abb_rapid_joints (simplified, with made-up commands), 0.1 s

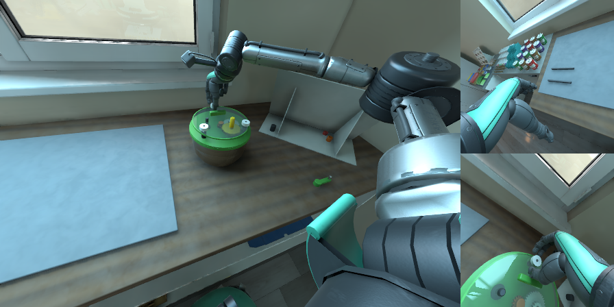R joints 123 62 -111 98 67 -64 59, 620 -329 156, 2 -1 -100, 96 -29 2, 31, tips 15 24 124, 24 70 125, 6 70 125, -10 40 66, -21 39 59. L joints 13 54 38 135 49 -115 38, 389 428 212, 0 0 -100, -86 -51 0, 96, tips 15 12 123, 21 -106 124, 4 -106 125, -13 -107 122, -28 -104 102. Torso joints 181. Base. Head -35 35. Camera 161 -50 448, 54 -47 -70, -56 -82 12
T_ROB_R: MoveAbsJ [123.1,62.3,-110.8,97.7,67.3,-64.1,58.6], v10, fine, tool0;
T_ROB_R: g_MoveTo 30.7;
T_ROB_R: Set_thumb [14.9,24.0,124.0];
T_ROB_R: Set_index [23.5,69.6,125.0];
T_ROB_R: Set_middle [6.5,69.7,125.4];
T_ROB_R: Set_ring [-9.6,40.3,65.6];
T_ROB_R: Set_little [-21.1,39.2,59.2];
T_ROB_L: MoveAbsJ [12.6,53.8,37.8,134.8,49.4,-115.3,37.5], v10, fine, tool0;
T_ROB_L: g_MoveTo 96.0;
T_ROB_L: Set_thumb [15.1,12.0,123.1];
T_ROB_L: Set_index [21.1,-105.7,124.2];
T_ROB_L: Set_middle [4.0,-106.2,125.3];
T_ROB_L: Set_ring [-12.5,-106.9,121.5];
T_ROB_L: Set_little [-28.1,-104.4,102.2];
Set_torso [181.1];
Set_base [0.0,0.0,0.0];
Set_head [-34.6,34.9];

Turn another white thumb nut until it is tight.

T_ROB_R: MoveAbsJ [120.2,66.7,-107.2,93.9,83.4,-52.7,23.2], v200, fine, tool0;
T_ROB_R: g_MoveTo 30.4;
T_ROB_R: Set_thumb [14.4,23.8,124.0];
T_ROB_R: Set_index [23.5,69.4,125.0];
T_ROB_R: Set_middle [6.5,70.3,125.3];
T_ROB_R: Set_ring [-9.6,40.1,64.9];
T_ROB_R: Set_little [-21.3,39.5,58.7];
T_ROB_L: MoveAbsJ [12.6,53.9,37.7,134.8,49.4,-115.3,37.5], v10, fine, tool0;
